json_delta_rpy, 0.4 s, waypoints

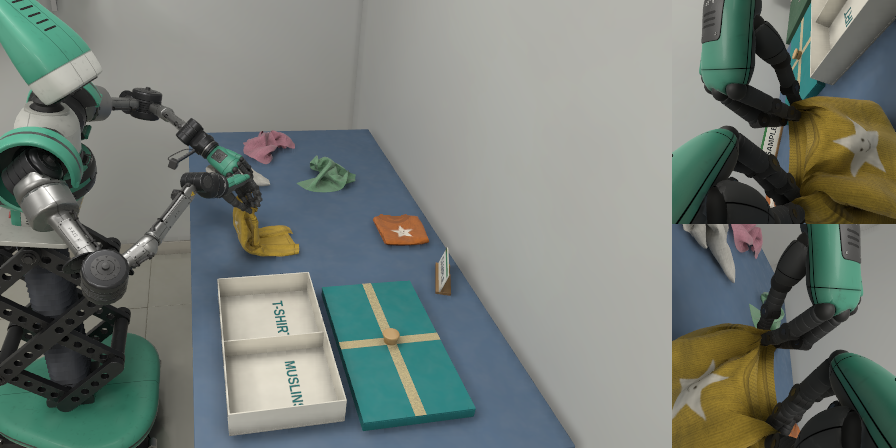R 536 -69 155, 58 3 -81, 32 91 26, 1, tips 15 37 124, 21 52 126, 9 53 127, -13 47 122, -28 49 110. L 526 38 153, 57 4 -82, -41 88 -24, 0, tips 18 -40 125, 23 -55 126, 9 -53 126, -12 -47 122, -28 -49 109. Base. Camera 427 -1508 990, 21 83 -52, 98 -20 7

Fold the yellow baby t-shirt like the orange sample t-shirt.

{"right": {"position": {"x": 0.9, "y": 0.0, "z": -0.8}, "rotation": {"roll": 0.0, "pitch": 0.1, "yaw": 0.0}, "thumb": {"thumb_x": 6.0, "thumb_y": 40.9, "thumb_z": -23.0}, "index": {"index_x": -2.4, "index_y": -25.2, "index_z": -13.1}, "middle": {"middle_x": -4.6, "middle_y": -14.6, "middle_z": -8.1}, "ring": {"ring_x": 0.0, "ring_y": 0.5, "ring_z": 0.0}, "little": {"little_x": 0.1, "little_y": 0.0, "little_z": 0.0}}, "left": {"position": {"x": 0.9, "y": 0.2, "z": -0.8}, "rotation": {"roll": 0.0, "pitch": 0.1, "yaw": 0.0}, "thumb": {"thumb_x": 3.8, "thumb_y": -42.0, "thumb_z": -24.8}, "index": {"index_x": -4.0, "index_y": 25.1, "index_z": -12.2}, "middle": {"middle_x": -3.6, "middle_y": 14.2, "middle_z": -7.6}, "ring": {"ring_x": 0.0, "ring_y": 0.1, "ring_z": 0.0}, "little": {"little_x": -0.4, "little_y": -0.5, "little_z": 0.0}}, "base": {"forward": -0.6, "left": 0.0, "turn_left": 0.0}}
